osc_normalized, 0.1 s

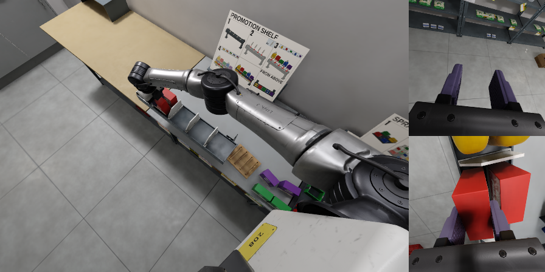R 685 -153 1136, 3 -10 -99, 18 -98 10, 39. L 130 758 1282, 6 88 -46, 99 1 13, 44. Base. Head -40 69. Camera 203 -36 1798, 28 -23 -93, -65 -76 0

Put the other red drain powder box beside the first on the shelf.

[0.003, -0.002, -0.018, 0.000, 0.000, 0.000, 0.36, 0.000, 0.000, 0.000, 0.000, 0.000, 0.000, 0.06, 0.000, 0.000, 0.000, 0.000, 0.000]
